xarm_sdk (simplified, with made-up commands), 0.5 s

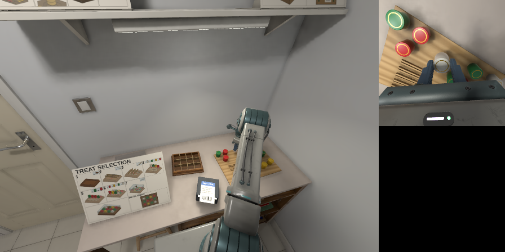R 591 -357 86, 1 -1 -100, 63 -77 1, 34. Base. Head -14 40. Camera 6 129 856, 74 -19 -64, -24 -97 0
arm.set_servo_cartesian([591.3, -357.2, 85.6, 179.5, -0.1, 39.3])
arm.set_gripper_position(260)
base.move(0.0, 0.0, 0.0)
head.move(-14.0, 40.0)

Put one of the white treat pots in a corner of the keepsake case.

arm.set_servo_cartesian([606.1, -248.9, 108.9, 179.6, 0.0, 39.3])
arm.set_gripper_position(187)
